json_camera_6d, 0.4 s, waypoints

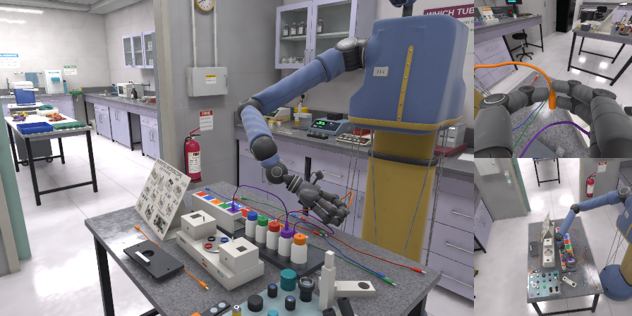R 356 189 1075, 83 52 -18, -38 30 -88, 5, tips 0 -17 158, 15 6 161, -15 15 161. Base. Camera 690, -1 -96 -27
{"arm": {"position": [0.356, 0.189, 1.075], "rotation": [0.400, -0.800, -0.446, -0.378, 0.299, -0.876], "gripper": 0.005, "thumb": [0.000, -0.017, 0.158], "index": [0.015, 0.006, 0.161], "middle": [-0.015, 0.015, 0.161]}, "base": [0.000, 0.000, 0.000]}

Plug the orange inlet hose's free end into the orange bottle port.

{"arm": {"position": [0.341, 0.156, 1.061], "rotation": [0.107, -0.886, -0.450, -0.724, 0.241, -0.646], "gripper": 0.000, "thumb": [0.000, -0.010, 0.155], "index": [0.015, -0.001, 0.157], "middle": [-0.015, 0.008, 0.157]}, "base": [0.000, 0.000, 0.000]}
